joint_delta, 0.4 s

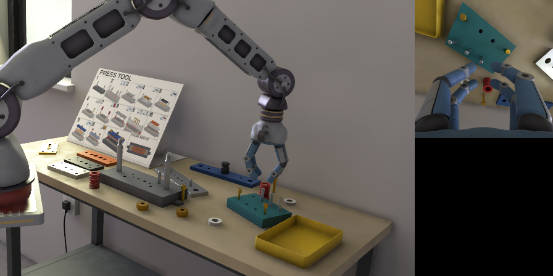R joints 3 47 78 1 55 -142, 953 -34 897, -1 1 -100, -74 67 1, 25, tips 18 -20 146, 18 20 146, -18 19 146, -18 -20 146. Torso joints 395. Camera 324 -1136 1308, 37 89 -25, 93 -36 8

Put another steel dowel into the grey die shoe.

R502513492499491499501t500500500i500500500m500500500r500500500
